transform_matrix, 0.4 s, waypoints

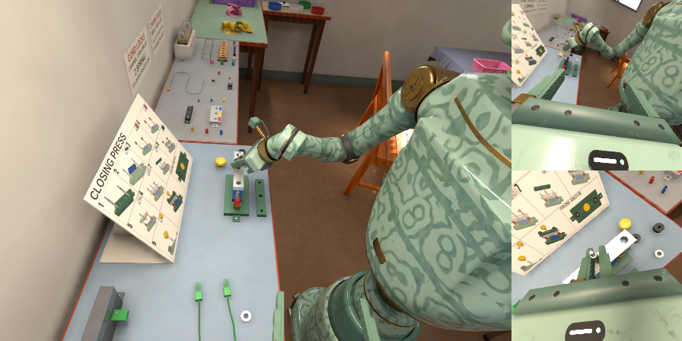R 479 -306 150, 61 -35 -71, -50 -87 0, 10. L 358 172 315, -14 -97 -18, -99 12 10, 110. Base. Camera 503 326 738, -10 -71 -70, -99 4 10
right matrix: 0.615 -0.499 0.611 0.479 -0.352 -0.866 -0.354 -0.306 0.706 0.002 -0.708 0.150; gripper: 0.010
left matrix: 0.072 -0.988 -0.140 0.358 -0.191 0.124 -0.974 0.172 0.979 0.097 -0.179 0.315; gripper: 0.110
base: 0.000 0.000 0.000

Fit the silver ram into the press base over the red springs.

right matrix: 0.614 -0.499 0.612 0.479 -0.353 -0.866 -0.353 -0.305 0.706 0.001 -0.708 0.132; gripper: 0.007
left matrix: 0.073 -0.988 -0.139 0.358 -0.189 0.123 -0.974 0.172 0.979 0.097 -0.177 0.315
